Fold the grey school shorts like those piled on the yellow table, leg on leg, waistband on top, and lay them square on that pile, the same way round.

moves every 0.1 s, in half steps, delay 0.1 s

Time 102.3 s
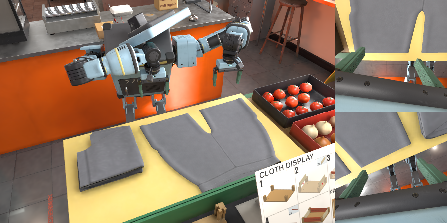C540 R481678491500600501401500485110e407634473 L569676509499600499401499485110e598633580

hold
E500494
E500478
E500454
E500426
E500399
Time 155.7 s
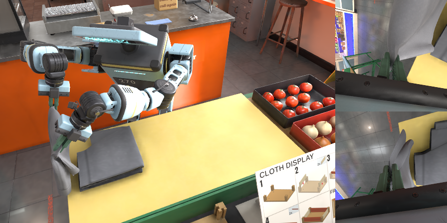C540 R380666450470595488588532535006e344628511 L401666396433569473564572525008e494654458

R527514508499500502500 L527514508501500496500
R525514508499500502500 L525512508501500496500
R523510509499500504500 L523512509
R523510509 L522510507
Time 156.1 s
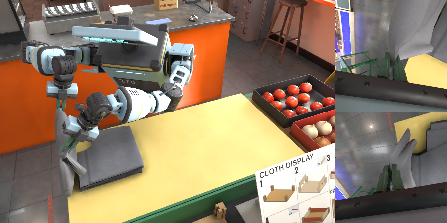C540 R386669451467594487587535535006e346628509 L407670398435571474566570526008e501657456

R522508507499502502500 L520508507
R520508507499502502500 L518508508501500498500
R516506506499500502500 L518508506
R514506505 L514506505
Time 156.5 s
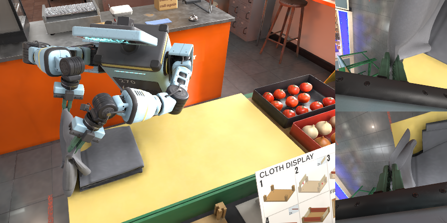C540 R390671453466593486587537534006e348628508 L411671399435572474567570526008e506659455

L509502502
R502500501500500502500
hold
hold
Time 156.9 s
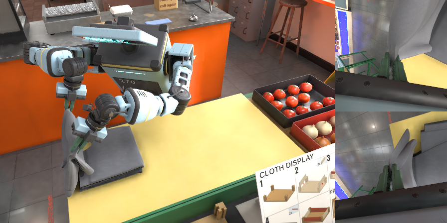C540 R391672453465593486586538534006e349628507 L412672399435572475567569527008e507659455

hold
hold
hold
hold
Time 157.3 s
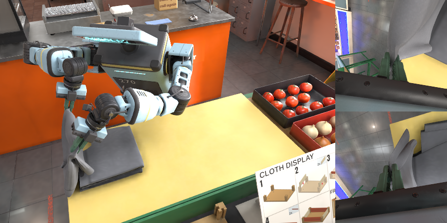C540 R391672453465593486586538534006e349628507 L412672399435572475567569527008e507659455

hold
hold
hold
hold
hold
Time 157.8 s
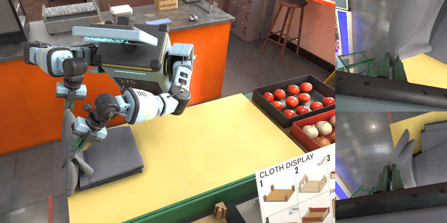C540 R391672453465593486586538534006e349628507 L412672399435572475567569527008e507659455

R505510503 L505510503
R509520504499500502500 L510520506e520506497
R516524504e505500497 L516526504
R518524506 L520522505
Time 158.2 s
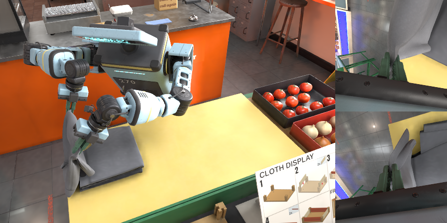C540 R393675454464592486586539534006e349629506 L414675400435572474567570527008e511660454

R523520509499500502500 L523520509
R530516511 L528516512500502498500
R536510512 L534510514
R539508515500500502500 L539508515501500498500
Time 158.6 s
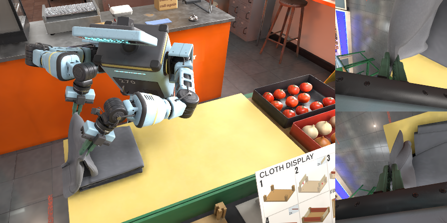C540 R399679456463592485585540534006e353629504 L420679403436572474568569526008e518663454

R541508517 L541508515
R541510517499500502500 L543510516
R541512515499500504500 L541512515
R538516513499500504500 L538516513
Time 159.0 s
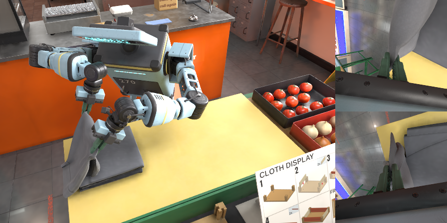C540 R407681459462591485585541533006e357629501 L428681406437573475568568527008e525665455

R536518514499500504500 L536518514
R534520514 L536520512
R532520513499500502500 L534520512
R530520511497502503500 L530520513
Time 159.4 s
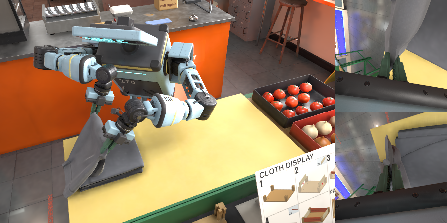C540 R415685462459590484584544533006e364629498 L436685409437573475568568527008e534669456

R528518512499500504500 L528516512501502498500
R525518510 L525518510
R523516509499500502500 L523516509
R520514507 L520514507
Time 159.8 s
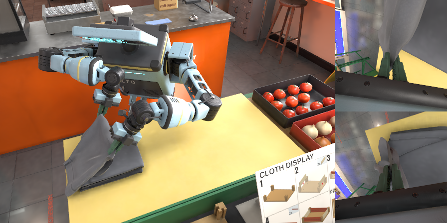C540 R421690465457589483582546533006e371630495 L442690411437574476569567527007e542672459

Le511496503
R502502501 L502502501
hold
hold
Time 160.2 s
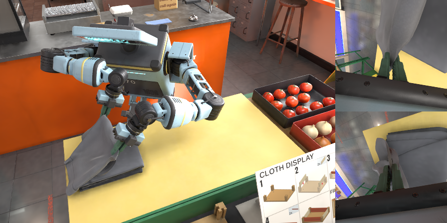C540 R422691465457588483582547532006e372631494 L443691412437574476569567527007e544671459

hold
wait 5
Re501510496
Re498520492
Re497532488 L500498500500500498500
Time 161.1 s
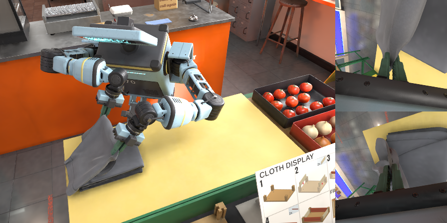C540 R423690465457588483582547533006e372633493 L444691412437574476569567527007e544671459

R504502501 L505502503
R512510505499500502500 L512510505
R518516508e524492496 L520514507502500500500
R523520509499500504500e528488497 L525518508
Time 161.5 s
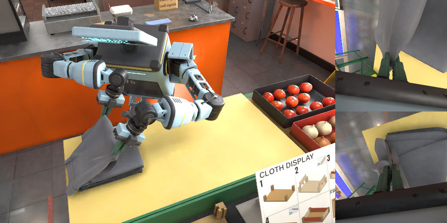C540 R424692466456588482582547532006e374635492 L445692412438574475569567527007e546672460

R525520508e530496495 L525522508
R525522510 L525524510500500498500
R525524510499500502500 L526524512
R528528512499500504500 L530526511501500498500
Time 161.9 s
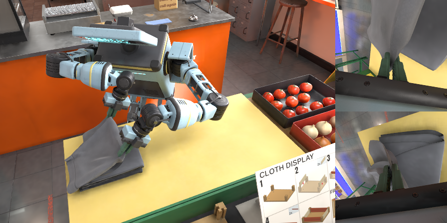C540 R429697468454587482581549532006e380636490 L450697414439575476570566527007e551675463

R530528511499500504500 L529528509
R527528510499500502500 L528528512501500498500
R525530510499500502500 L528530512
R525530508499500502500 L525528510
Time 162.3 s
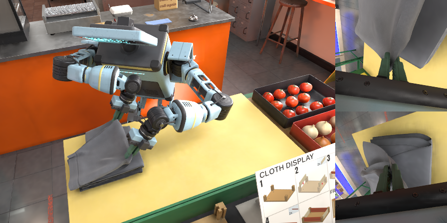C540 R435703470452586481580551532006e387639488 L456703417440576476571565528007e557677466

R525528508499500502500 L523528509
R521526509499500502500 L521526509500502498500
R518524508499500502500 L520524507
R516520506499500502500 L516520506
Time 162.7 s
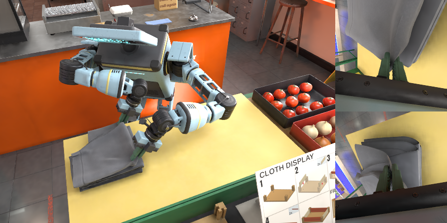C540 R440709472450585480579553531006e393643487 L461709419440576476571564527007e561679469

R511514503 L512516505502500500500
hold
R502502500
hold
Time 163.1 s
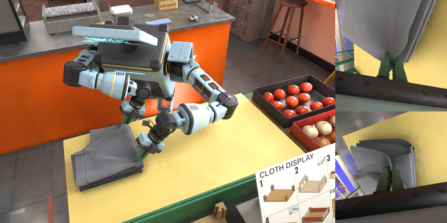C540 R442712473450584480578554531006e395644487 L463711419440576477571565528008e562680470

hold
R500500500
hold
Re497514497
Re492526494
Re490536492
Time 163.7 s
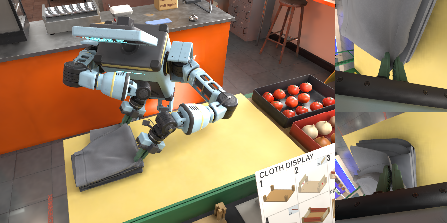C540 R442712473450584480578554531006e395647486 L463711419440576477571565528008e562680470

R502502500 L504504501
R508504500 L509506502
R508502500500500502511e515488502 L509504502500500498510
R501498498e507478504 L502500500500500498509
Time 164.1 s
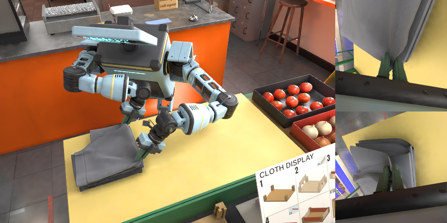C540 R443712473450584480578554531006e395649486 L464712419440576477571565528009e563680471

R493494496500500500518e499478504 L495494497500500500513
R489494497e491480504 L488490495
R493490498500500498505 L495486497500500500516
R505484503 L507484502
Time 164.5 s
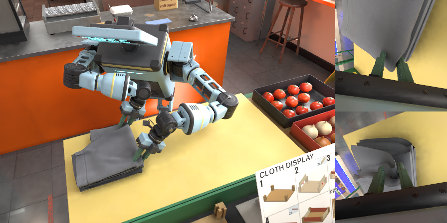C540 R442711472449584480578554531034e395645487 L463711419440576477571564528034e562679470

R516476506e506498500 L518478506501500498500
R523472509501500496500 L523474511503500495500
R523466509504500491506e499484504 L527468510504500491506
R520456507507500486500e494462510 L525460508505500486500e503466495
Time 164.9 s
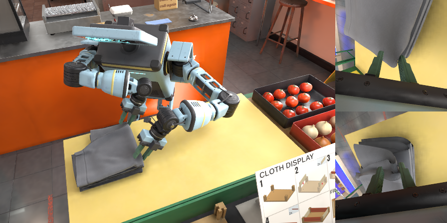C540 R445706474452585481580552531040e396643487 L467706421442578478573562529039e564676471

R516446506508500482510e483446516 L520448507507500480510
R512434505509500477500e470438522 L516436506508500475500
R507430504510500475510e461456518 L507432504510500475510
R502430500510500473500e454474513 L500432500510498475500
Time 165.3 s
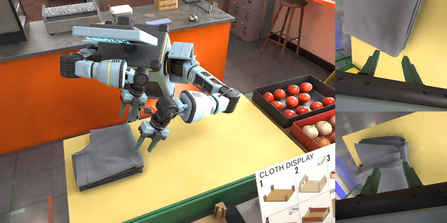C540 R448693475465593486586538534056e390631491 L471693422455587482582549531056e559666467

R498448499507500480500 L497448497507498480500
R498476499 L498474499503500489500
hold
R502502500500500500500
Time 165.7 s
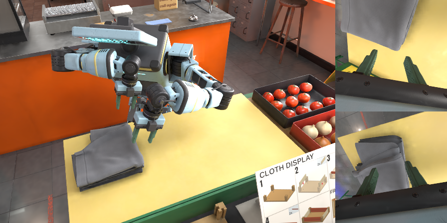C540 R448684475476597490590526535060e385630492 L471684422466593486587537534060e553661463

hold
R498500500
R496498501500500500504 L500500502500500500504
R479496507501500498500 L511498510502500500500
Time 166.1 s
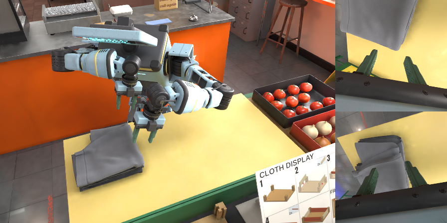C540 R448684475476597490590526535060e385630492 L471684422466593486586537534062e553661463

R458496514501500496505 L521496518503500497505
R441494519503500495500 L527494526502500493500
R432490523503500495506 L532492529502500491506
R422488526502500493500 L537490534502500493500
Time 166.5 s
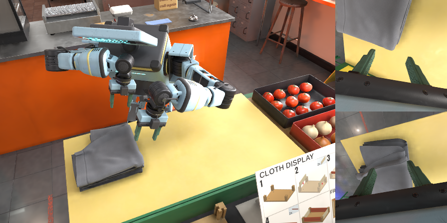C540 R438683478479597492591523536074e371630495 L475684427469594488588534534074e557660466

R414488527504500493507 L540490537504500493507
R408488529504500493500 L543488541504500491500
R404488530504500493507 L546488542503500489507
R401486533504500491500 L548488544505500488500
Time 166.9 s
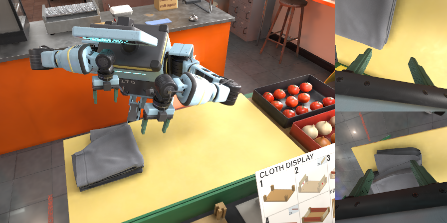C540 R419680484485599493592517536087e349633504 L485681435474596490589528535088e564659470

R399486533506500490507e399518576 L548488546506500490507e531486525
R399486531506500492500 L548488544504500491500
R402486530504500493506 L548488544505500488506
R406488529504500493500 L545490540506500490500
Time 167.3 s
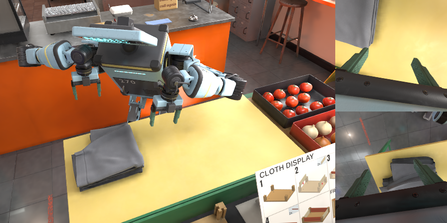C540 R397677491492600497593509537101e328638522 L495679445482598492591520536101e571656476

R412488528504500493505 L542490537504500491505
R420488526502500493500 L540490535504500491500
R427488522502500493504 L535490533504500491503
R437492520503500495500e472516563 L530492528502500493500
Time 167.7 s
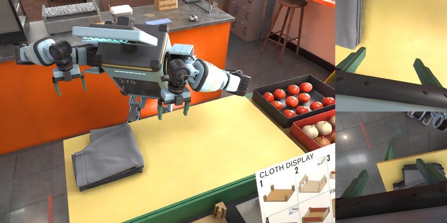C540 R378674497498600498593503537110e317645539 L504676453489599495592512536110e575656480

R448494515503500497500 L524494521503500495500
R471496509 L515496513
hold
R500500498
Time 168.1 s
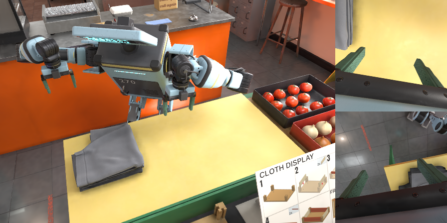C540 R369673499500600500593500537110e314647546 L509675457492600497593509537109e578656483

hold
hold
hold
hold
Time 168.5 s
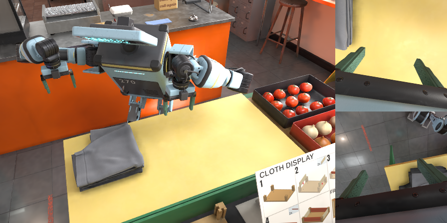C540 R369673499500600500593500537110e315647546 L508675457492600497593509537109e577655482

hold
hold
hold
hold
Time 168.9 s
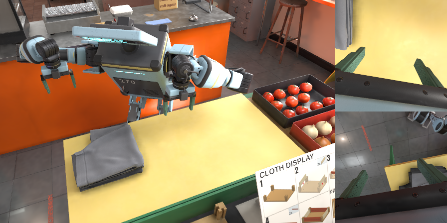C540 R369673499500600500593500537110e315647546 L508675457492600497593509537109e577655482

hold
hold
hold
hold
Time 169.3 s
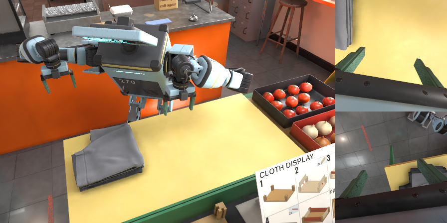C540 R369673499500600500593500537110e315647546 L508675457492600497593509537109e577655482

done
